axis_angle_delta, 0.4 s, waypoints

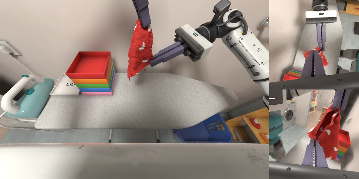R 416 -65 1132, -27 90 -35, 94 32 9, 5. L 437 -27 1251, 14 -35 -93, -93 -38 0, 3. Base. Head 0 55. Camera 142 0 1341, 57 0 -82, 0 -100 0

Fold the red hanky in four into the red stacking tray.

right position: 0.1 0.1 0.0; gripper: 0.7
left position: 0.0 0.0 0.0; gripper: 0.6
base: 0.0 0.0 0.0
head: -0.1 -0.1
